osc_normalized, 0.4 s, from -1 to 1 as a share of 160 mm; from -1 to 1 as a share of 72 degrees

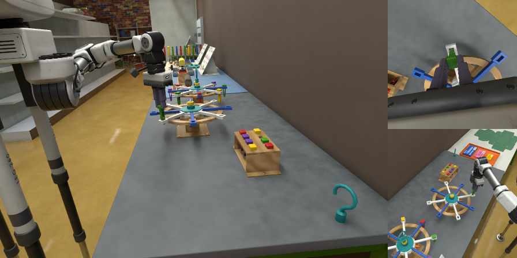R 549 105 163, 2 1 -100, -59 81 0, 19. Base. Camera 497 -791 402, 18 92 -36, 98 -21 -6

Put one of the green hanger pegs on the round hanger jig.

[0.001, -0.001, -0.058, 0.006, 0.001, 0.000, 1.00, 0.000, 0.000, 0.000]
